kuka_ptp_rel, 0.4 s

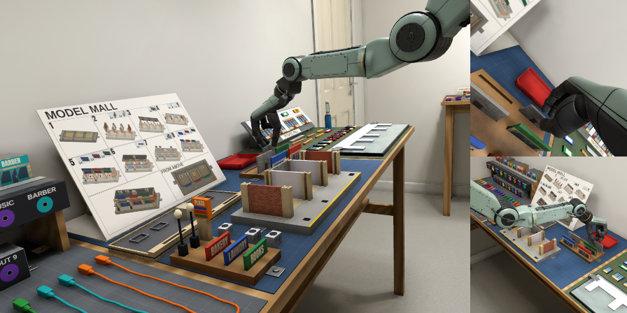R joints 37 40 51 0 -49 -22, 693 -463 76, -5 -25 -97, 94 -34 4, 13, tips 19 40 149, 31 72 150, 8 72 150, -13 48 79. Torso joints 756. Base. Camera 523 670 281, 24 -95 -21, -97 -23 -10

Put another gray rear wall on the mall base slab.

PTP_REL {A1 -0.02, A2 0.30, A3 -3.52, A4 -0.04, A5 3.23, A6 0.06}
GRIP(13.9)
